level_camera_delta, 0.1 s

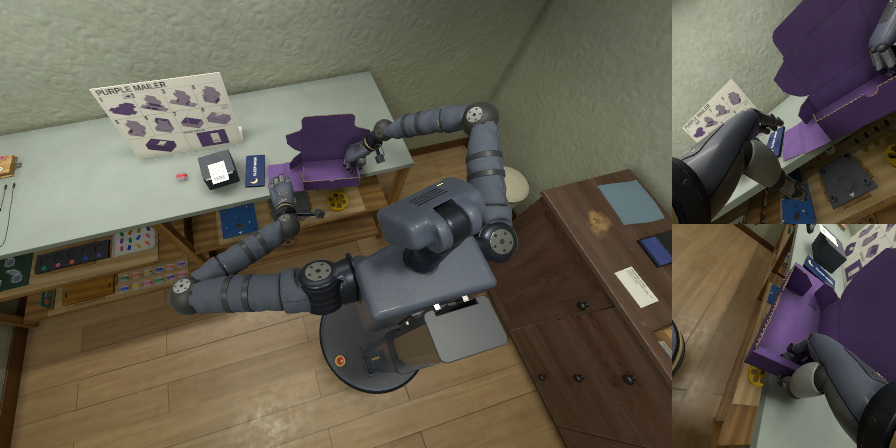R 102 989 726, 13 99 0, -99 14 1, 3, tips 12 42 123, 23 59 124, 5 62 124, -12 64 121, -27 65 109. L -152 922 567, -11 88 46, 19 47 -86, 96, tips 15 12 123, 21 -106 124, 4 -107 125, -12 -107 122, -28 -104 102. Base. Camera 1810, 2 90 44, 100 -2 0

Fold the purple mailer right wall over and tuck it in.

R504499502500499500497t506539475i496478490m499491496r500496499l500498499 L500500500t500500500i500500500m500500500r500500500l500500500 B500500500
